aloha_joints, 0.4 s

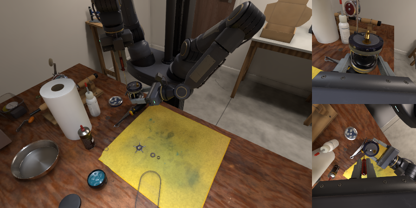R joints -50 39 -16 68 -2 85 -17, 443 65 240, -2 7 -100, -81 58 6, 11. L joints 42 34 27 125 65 41 28, 412 99 72, 30 -89 -34, -95 -32 0, 69. Torso joints 529. Base. Camera 863 514 594, -60 -41 -69, -56 83 0
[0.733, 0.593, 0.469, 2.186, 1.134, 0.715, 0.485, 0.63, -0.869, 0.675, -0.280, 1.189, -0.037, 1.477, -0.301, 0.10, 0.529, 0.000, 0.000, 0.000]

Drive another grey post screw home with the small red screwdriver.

[0.737, 0.594, 0.472, 2.186, 1.138, 0.720, 0.478, 0.54, -0.987, 0.706, -0.487, 1.194, 0.091, 1.474, 0.593, 0.00, 0.529, 0.000, 0.000, 0.000]
